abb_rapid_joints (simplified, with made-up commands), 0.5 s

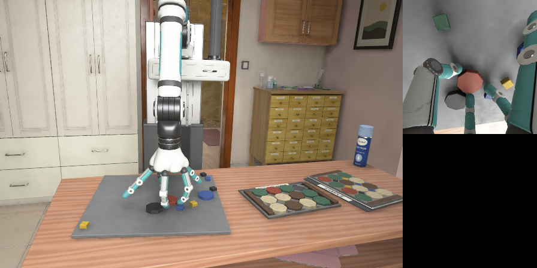R joints 4 62 95 1 23 -26, 587 -34 25, 0 0 -100, 93 36 0, 54, tips 0 -35 147, 113 -36 129, 20 28 147, -20 28 147, -113 -37 129. Torso joints 861. Base. Camera 1347 -52 412, -96 13 -26, 13 99 4
MoveAbsJ [3.9,62.0,94.6,0.8,23.3,-25.8], v10, fine, tool0;
g_MoveTo 53.9;
Set_thumb [0.0,-35.2,146.6];
Set_index [112.7,-36.3,129.3];
Set_middle [20.2,28.4,147.1];
Set_ring [-20.2,28.2,147.1];
Set_little [-112.7,-36.9,129.3];
Set_torso [861.0];
Set_base [0.0,0.0,0.0];

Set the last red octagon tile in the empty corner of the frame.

MoveAbsJ [3.9,62.1,94.7,0.8,23.2,-25.8], v10, fine, tool0;
g_MoveTo 41.6;
Set_thumb [0.0,-29.2,146.6];
Set_index [113.3,-36.4,129.3];
Set_middle [17.2,23.2,146.5];
Set_ring [-17.1,23.0,146.5];
Set_little [-112.6,-37.0,129.5];
Set_base [-0.1,0.0,0.0];
